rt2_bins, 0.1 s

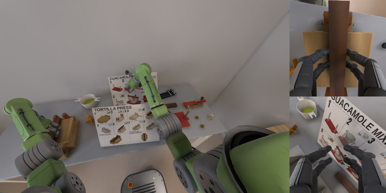R 681 -27 244, 47 33 -82, 70 -71 12, 29, tips 18 -23 146, 18 23 146, -18 23 147, -18 -23 146. L 481 519 115, -14 -2 -99, -11 99 0, 33, tips 19 24 146, 18 -25 146, -18 -25 146, -18 25 146. Base. Camera 113 -14 748, 66 -15 -74, -22 -98 0

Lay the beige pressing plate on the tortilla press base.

0 128 128 128 128 128 128 195 128 128 128 128 128 128 128 128 128 128 128 128 128 128 126 132 127 128 219 128 128 128 128 128 128 128 128 128 128 128 128 128 128 128
